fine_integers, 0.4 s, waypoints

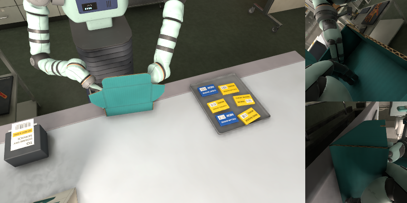R 530 -85 800, 67 -10 -73, 22 97 7, 7, tips 11 29 104, 17 48 104, 3 49 106. L 538 47 795, 7 -2 -100, 14 99 -1, 64, tips 12 -2 104, 17 -78 106, 3 -78 105. Base. Camera 1071 -91 1541, -55 23 -81, 34 94 3
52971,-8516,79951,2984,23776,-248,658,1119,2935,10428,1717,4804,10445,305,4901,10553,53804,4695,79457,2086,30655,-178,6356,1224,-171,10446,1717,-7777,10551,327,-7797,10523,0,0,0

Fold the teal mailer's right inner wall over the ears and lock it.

53216,-8664,80245,2853,23421,-274,731,1119,2836,10431,1718,4913,10446,301,5014,10560,53877,4726,78864,2143,30677,-167,6438,1324,-71,10446,1817,-7877,10551,328,-7776,10522,-15,12,1
